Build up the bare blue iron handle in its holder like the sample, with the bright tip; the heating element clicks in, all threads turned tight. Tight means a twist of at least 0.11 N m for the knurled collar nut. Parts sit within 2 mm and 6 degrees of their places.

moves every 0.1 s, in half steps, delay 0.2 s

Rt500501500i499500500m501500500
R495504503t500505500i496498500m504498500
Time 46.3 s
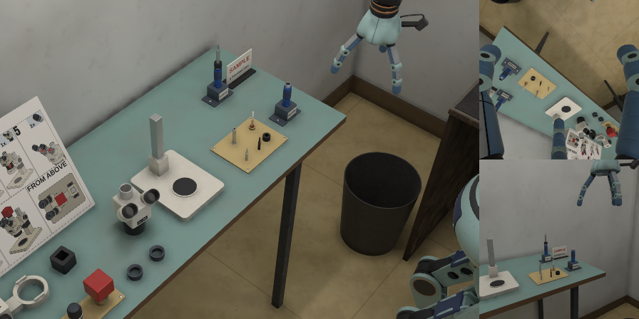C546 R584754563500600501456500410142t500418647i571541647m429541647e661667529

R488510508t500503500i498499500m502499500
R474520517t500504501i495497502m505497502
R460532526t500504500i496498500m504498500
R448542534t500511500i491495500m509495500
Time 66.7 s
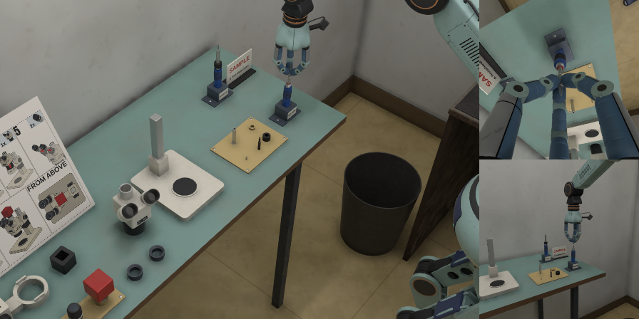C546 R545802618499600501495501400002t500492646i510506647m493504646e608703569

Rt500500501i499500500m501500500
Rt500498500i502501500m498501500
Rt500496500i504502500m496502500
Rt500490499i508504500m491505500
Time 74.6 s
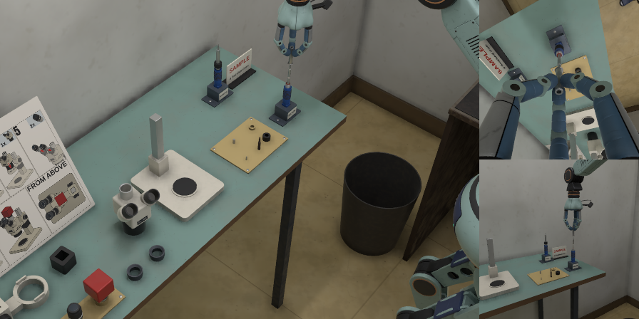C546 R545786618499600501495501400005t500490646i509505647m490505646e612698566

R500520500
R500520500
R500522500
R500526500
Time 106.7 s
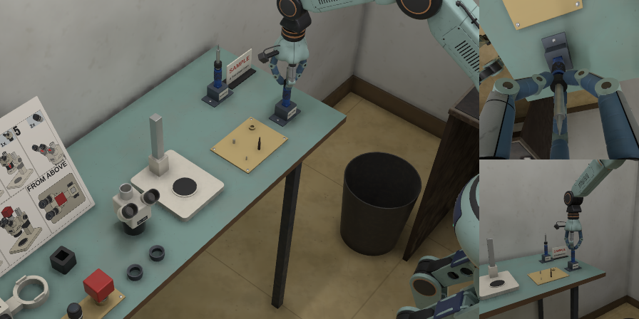C546 R545812618499600501497499600015t500484646i515506646m488509646e606708570

R500500500500554500500t500511494i482496491m509487493
R498500500500552500500t500513494i481496491m511486492
R498500500500552500500t500514493i480496490m512485491
R500500500500550500500t500511495i485499493m509485493
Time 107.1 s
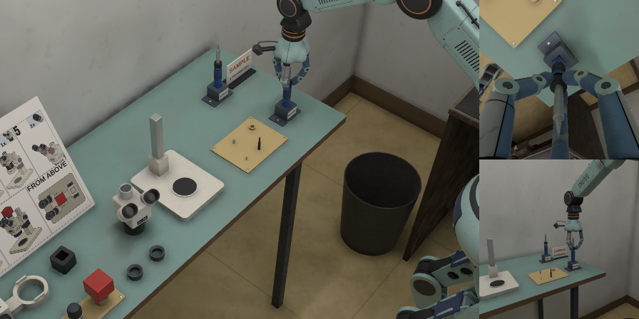C546 R545812618499600501537500593015t500484646i513505646m488510646e606708570

R502500498500538500500t500512494i483500492m510482491
R500500498500526500500i482500491m510480490
R500500498500520500500t500513493i482501491m509479490
R500500498500518500500i482502492
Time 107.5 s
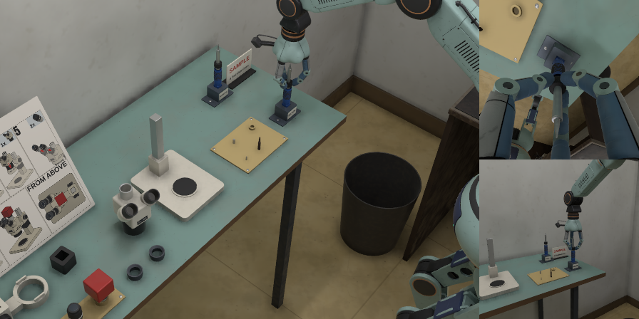C546 R545812618500600501564500577014t500484646i512504645m488512646e606708570

R500500498500518500500t500514493i486498493m509479490
R500500498500518500500i489498495m509479490
R500500498500516500500i494494496
R500500498500516500500
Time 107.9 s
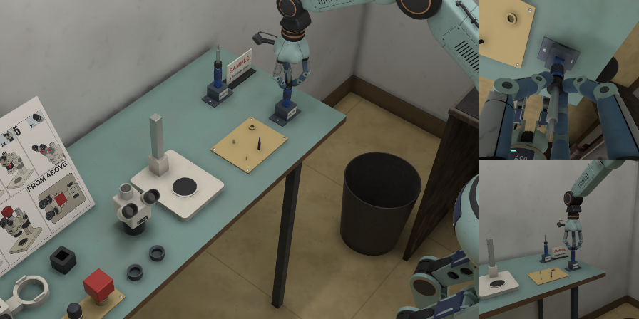C546 R545812618500600501574500567013t500483646i505510643m488511646e606708570

R498500498500518500500i495495497
R498500498500518500500
R498500498500518500500
R500500500500496500500
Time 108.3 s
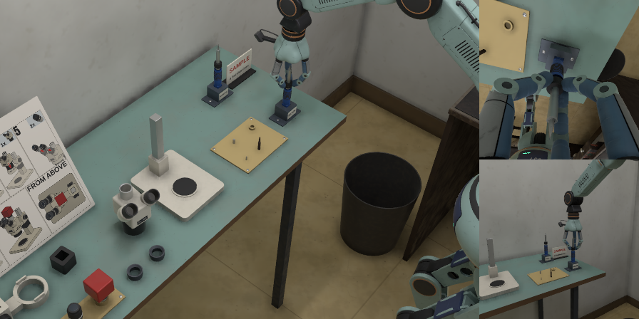C546 R545812618500600501582500557013t500483646i506508644m489511646e606708570

hold
R498500500500496500500t499516492i494495497m509479490
hold
hold
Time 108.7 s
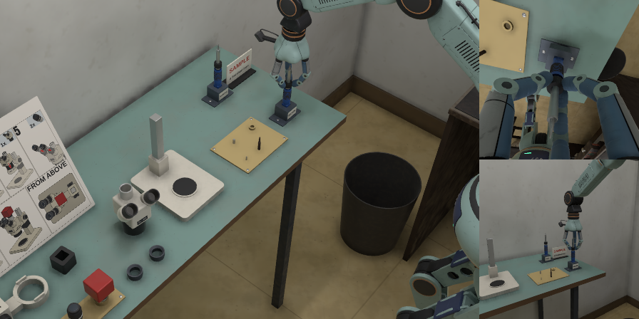C546 R545812618500600501582500557013t500482646i507508644m488510646e606708570

R500500500500546500500
R500500500500584500500t499516492i495495497
R498500500500562500500t499514493i496497498m508484492
R498500500500524500500t499515492i492496496m510482491
Rt499516492i491497495m510481490
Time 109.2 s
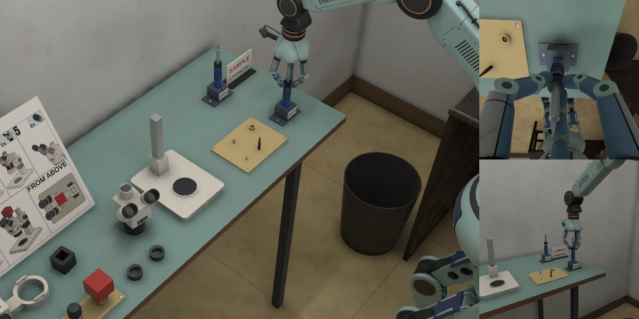C546 R545812619500600501596500529014t500482646i510507645m488510646e606708571

Rt499517491m509480490
Rt499512494i493498497m509488493
Rt500504498i498499499m502495498
Rt500499500i501501500m499500500
Rt500497500i503501500m496501500
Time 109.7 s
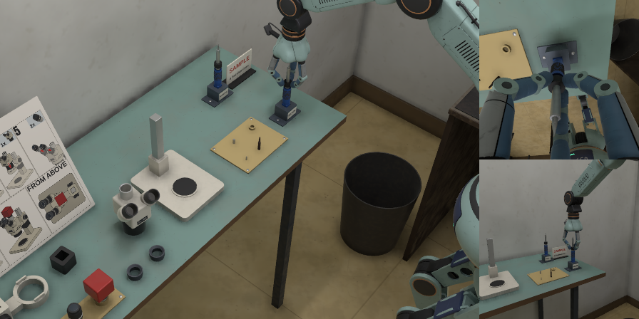C546 R545812618500600501598500519014t500482646i511507645m490511645e606708571

Rt500495500i504503500m495501500
Rt500491500i510506501m490502501
Rt500494500m491501501
Rt500498500
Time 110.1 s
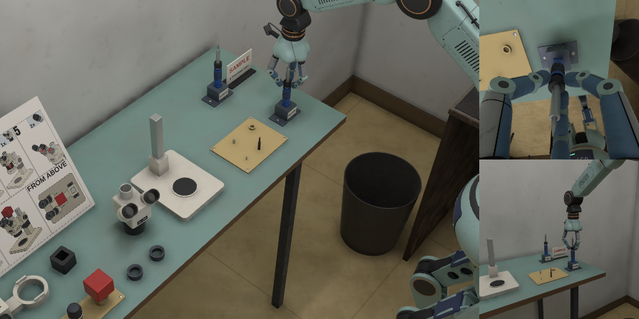C546 R545812618500600501598500519022t500478646i514509645m486513646e606708570

hold
R500488500t500501500i501500500m499499500
R500472498
R500448498
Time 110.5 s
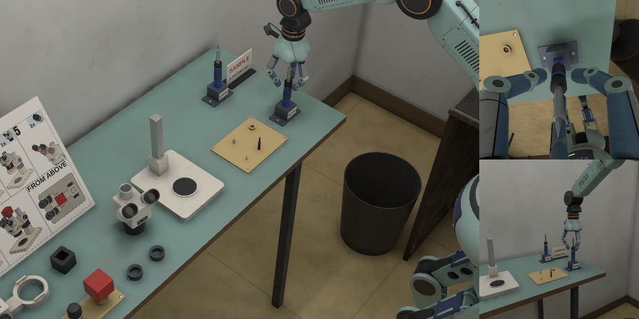C546 R545812618500600501598500519035t500474646i522513646m478514647e606708570

R500428498
R502414500
R502410500
R500422500
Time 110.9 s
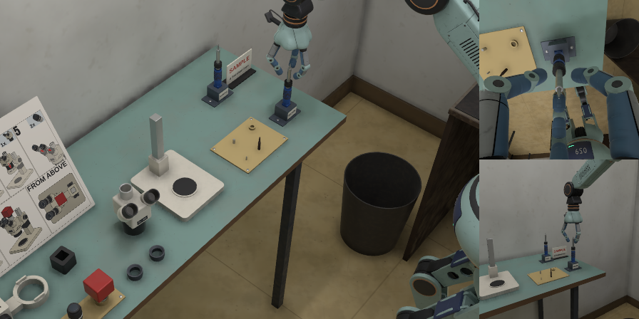C546 R545802618500600501598500519035t500474646i522513646m478513647e608703568

R500438500
R500458498
R500472498
R500488500
